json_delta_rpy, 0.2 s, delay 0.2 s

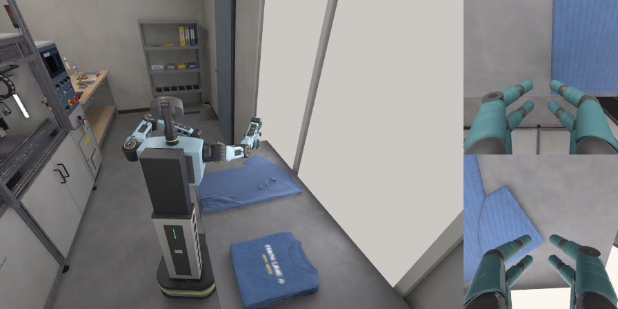R 560 -479 915, 3 1 -100, 95 30 3, 26, tips 18 -21 131, 19 21 131, -19 20 131, -19 -20 131. L 331 -74 913, 0 0 -100, -96 -29 0, 23, tips 19 21 130, 19 -19 130, -19 -19 131, -19 19 130. Base. Camera -897 -342 1810, 83 2 -56, 3 -100 1

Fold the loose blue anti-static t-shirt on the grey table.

{"right": {"position": {"x": -7.6, "y": -7.4, "z": -13.7}, "rotation": {"roll": -0.3, "pitch": 0.3, "yaw": 0.1}, "grip": 0.25}, "left": {"position": {"x": -13.6, "y": 1.1, "z": -12.2}, "grip": 0.25}}
